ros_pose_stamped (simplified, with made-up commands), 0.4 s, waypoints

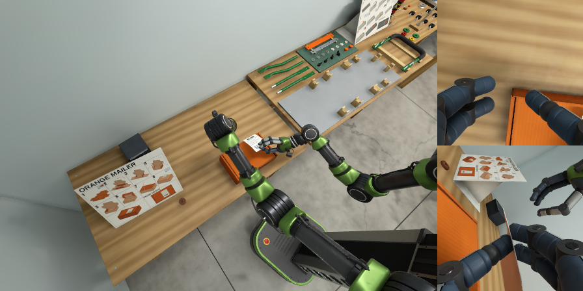R 570 -87 1000, 69 72 1, 25 -25 94, 0, tips 0 -4 143, 12 6 145, -12 8 145. L 748 34 1068, 28 0 -96, -27 -96 -8, 29, tips 0 24 145, 12 -23 147, -12 -23 146. Base. Camera 514 377 1885, 23 -34 -91, -77 -64 5
right_pose: {position: {x: 0.5701, y: -0.0875, z: 1.0002}, orientation: {x: 0.375, y: 0.595, z: 0.696, w: 0.145}}
right_gripper: {position: 0.0000}
right_thumb: {thumb_x: 0.0000, thumb_y: -0.0041, thumb_z: 0.1434}
right_index: {index_x: 0.0115, index_y: 0.0060, index_z: 0.1455}
right_middle: {middle_x: -0.0115, middle_y: 0.0081, middle_z: 0.1455}
left_pose: {position: {x: 0.7478, y: 0.0342, z: 1.0675}, orientation: {x: -0.980, y: 0.140, z: -0.137, w: 0.021}}
left_gripper: {position: 0.0294}
left_thumb: {thumb_x: 0.0000, thumb_y: 0.0237, thumb_z: 0.1454}
left_index: {index_x: 0.0115, index_y: -0.0229, index_z: 0.1466}
left_middle: {middle_x: -0.0115, middle_y: -0.0226, middle_z: 0.1465}
base: {forward: 0.0000, left: 0.0000, turn_left: 0.000}

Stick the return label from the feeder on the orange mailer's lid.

right_pose: {position: {x: 0.5646, y: -0.0665, z: 0.9911}, orientation: {x: 0.370, y: 0.611, z: 0.690, w: 0.117}}
right_gripper: {position: 0.0003}
right_thumb: {thumb_x: 0.0000, thumb_y: 0.0155, thumb_z: 0.1319}
right_index: {index_x: 0.0115, index_y: -0.0160, index_z: 0.1325}
right_middle: {middle_x: -0.0115, middle_y: -0.0139, middle_z: 0.1335}
left_pose: {position: {x: 0.6792, y: -0.0099, z: 0.9895}, orientation: {x: -0.989, y: 0.147, z: -0.015, w: 0.000}}
left_index: {index_x: 0.0115, index_y: -0.0230, index_z: 0.1465}
left_middle: {middle_x: -0.0115, middle_y: -0.0227, middle_z: 0.1464}
base: {forward: 0.0002, left: 0.0001, turn_left: 0.000}
